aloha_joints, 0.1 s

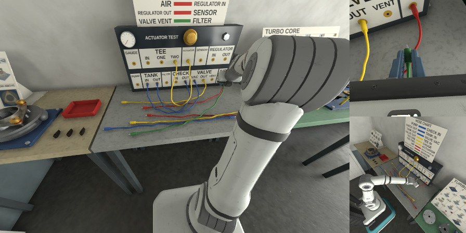R joints 27 9 104 19 26 -27, 615 -245 932, 67 -18 -72, -25 -97 1, 12. Torso joints 243. Base. Camera 5 139 1278, 72 -10 -69, -14 -99 0
[0.469, 0.157, 1.809, 0.340, 0.449, -0.472, 0.11, 0.243, 0.000, 0.000, 0.000]

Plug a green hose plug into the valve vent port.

[0.475, 0.245, 1.699, 0.527, 0.537, -0.758, 0.00, 0.243, 0.000, 0.000, 0.000]
